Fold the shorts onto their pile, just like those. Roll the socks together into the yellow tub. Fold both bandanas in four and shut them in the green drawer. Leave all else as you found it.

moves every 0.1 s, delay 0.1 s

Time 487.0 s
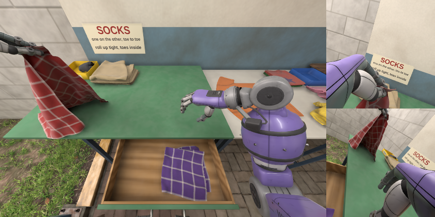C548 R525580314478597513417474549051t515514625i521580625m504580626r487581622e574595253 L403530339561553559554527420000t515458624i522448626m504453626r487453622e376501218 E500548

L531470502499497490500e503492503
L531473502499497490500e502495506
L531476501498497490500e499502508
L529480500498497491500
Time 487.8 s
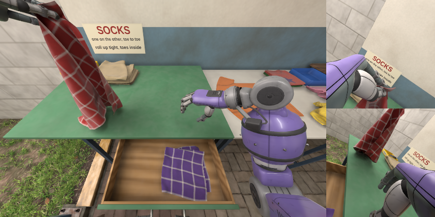C548 R525580314478597513417474549051t515514625i521580625m504580626r487581622e574595253 L429509340568540562564509424000t515457624i522448626m504453626r487453622e377498224 E500548

L527488500499499497500e510480510
L527488500500499497500e510482511
L527489500500499497500
L525491500500499497500
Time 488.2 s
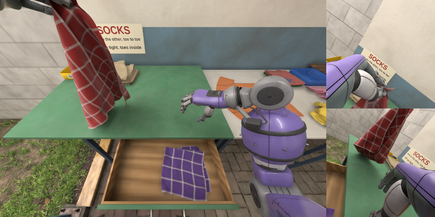C548 R525580314478597513417474549051t515514625i521580625m504580626r487581622e574595253 L441504340568538562566505425000t515457624i522448626m504453626r487453622e381490229 E500548

L525493499500500497500
L526494499499500497500
L526496499499499497500e511488514
L524497499500499497500e508493515
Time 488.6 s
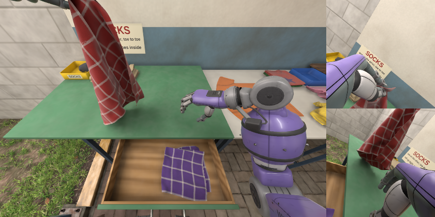C548 R525580314478597513417474549051t515514625i521580625m504580626r487581622e574595253 L452501339569535563567502426000t515457624i522448626m504453626r487453622e386484234 E500548

L514499500e504498510
L504499500500500499500e501500504
Le500501500
hold
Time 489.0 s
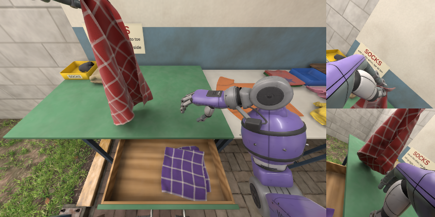C548 R525580314478597513417474549051t515514625i521580625m504580626r487581622e574595253 L458500339570534563567500426000t515457624i522448626m504453626r487453622e388482238 E500548

hold
hold
hold
hold
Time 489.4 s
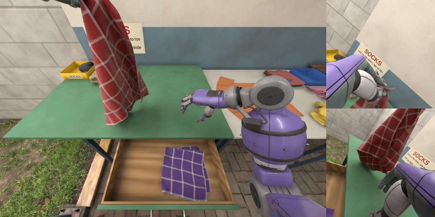C548 R525580314478597513417474549051t515514625i521580625m504580626r487581622e574595253 L458500339570534563567500426000t515457624i522448626m504453626r487453622e388482238 E500548

hold
hold
hold
hold
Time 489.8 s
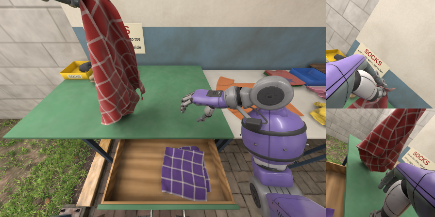C548 R525580314478597513417474549051t515514625i521580625m504580626r487581622e574595253 L458500339570534563567500426000t515457624i522448626m504453626r487453622e388482238 E500548

hold
hold
hold
hold
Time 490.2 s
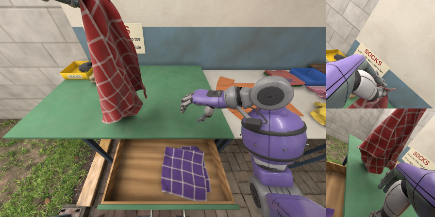C548 R525580314478597513417474549051t515514625i521580625m504580626r487581622e574595253 L458500339570534563567500426000t515457624i522448626m504453626r487453622e388482238 E500548

hold
hold
hold
hold
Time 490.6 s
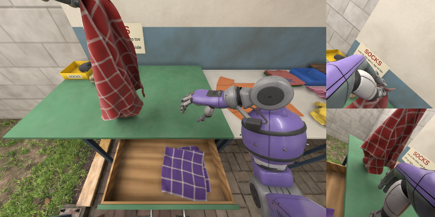C548 R525580314478597513417474549051t515514625i521580625m504580626r487581622e574595253 L458500339570534563567500426000t515457624i522448626m504453626r487453622e388482238 E500548

hold
hold
hold
hold
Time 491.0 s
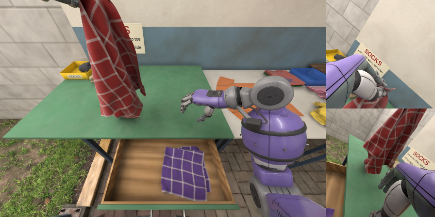C548 R525580314478597513417474549051t515514625i521580625m504580626r487581622e574595253 L458500339570534563567500426000t515457624i522448626m504453626r487453622e388482238 E500548

hold
hold
hold
hold
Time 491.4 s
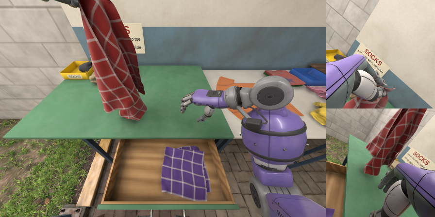C548 R525580314478597513417474549051t515514625i521580625m504580626r487581622e574595253 L458500339570534563567500426000t515457624i522448626m504453626r487453622e388482238 E500548

hold
hold
hold
hold
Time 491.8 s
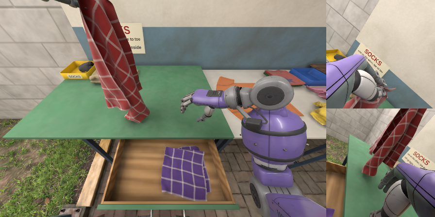C548 R525580314478597513417474549051t515514625i521580625m504580626r487581622e574595253 L458500339570534563567500426000t515457624i522448626m504453626r487453622e388482238 E500548

hold
hold
hold
hold
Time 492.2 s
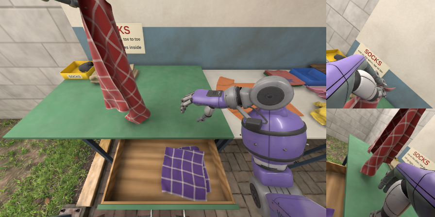C548 R525580314478597513417474549051t515514625i521580625m504580626r487581622e574595253 L458500339570534563567500426000t515457624i522448626m504453626r487453622e388482238 E500548

hold
hold
hold
hold
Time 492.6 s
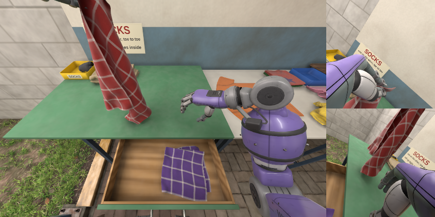C548 R525580314478597513417474549051t515514625i521580625m504580626r487581622e574595253 L458500339570534563567500426000t515457624i522448626m504453626r487453622e388482238 E500548

hold
hold
hold
hold
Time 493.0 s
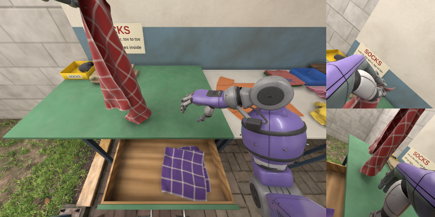C548 R525580314478597513417474549051t515514625i521580625m504580626r487581622e574595253 L458500339570534563567500426000t515457624i522448626m504453626r487453622e388482238 E500548

hold
hold
hold
hold
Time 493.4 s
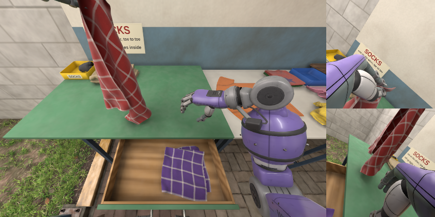C548 R525580314478597513417474549051t515514625i521580625m504580626r487581622e574595253 L458500339570534563567500426000t515457624i522448626m504453626r487453622e388482238 E500548

hold
hold
hold
hold
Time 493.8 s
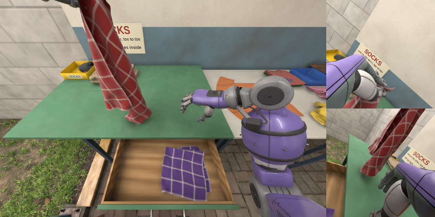C548 R525580314478597513417474549051t515514625i521580625m504580626r487581622e574595253 L458500339570534563567500426000t515457624i522448626m504453626r487453622e388482238 E500548

hold
hold
hold
hold
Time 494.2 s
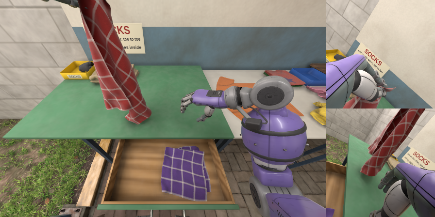C548 R525580314478597513417474549051t515514625i521580625m504580626r487581622e574595253 L458500339570534563567500426000t515457624i522448626m504453626r487453622e388482238 E500548

hold
hold
hold
R490499505498505504500
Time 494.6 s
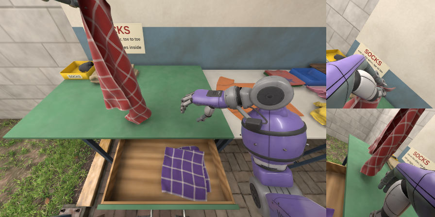C548 R525580314478597513417474549051t515514625i521580625m504580626r487581622e574595253 L458500339570534563567500426000t515457624i522448626m504453626r487453622e388482238 E500548

R480498510495509509500t500501500i500499500m500499500r500499500
R476498511495510511500
R478497510495511511500t500502500i500498500m500498500r500498500
R479498508495511511500t500505500i500498500e483506496
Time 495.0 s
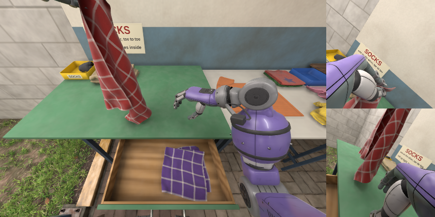C548 R516579318467594511427467561050t515514625i521579625m504579626r487580622e568597254 L458500339570534563567500426000t515457624i522448626m504453626r487453622e388482238 E500548

R480498506495510511500t500502500m500498500r500498500e491505494
R481498504496510511500t500504500i500497500m500498500e497504493
R482498503496511511500t500501500i500499500m500499500e498504492
R483498502495511511500t500499500e498504491 L500500500
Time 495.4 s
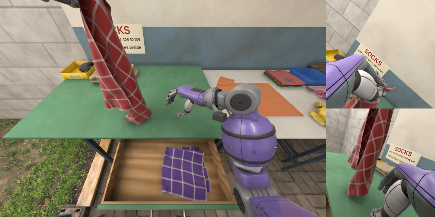C548 R507578320453588510444462574043t515518625i521576625m504577626r487578622e563599252 L458500339570534563567500426000t515457624i522448626m504453626r487453622e388482238 E500548

R484497500495510512500t500499500r500499500e498504489
R485497498495511512500e498505488
R486498498495511511500i500499500m500499500e497505488
R487498497495511511500e495505488
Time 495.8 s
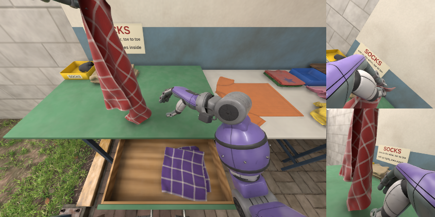C548 R499576320441580512465460585044t515517625i521577625m504577626r487577622e562601248 L458500339570534563567500426000t515457624i522448626m504453626r487453622e388482238 E500548

R487498497495511511500t500501500r500499500e494505487
R486498497495511512500e493505487
R486498496495510512500t500502500i500499500m500499500e491505487
R487498496495510511500t500501500e489505487
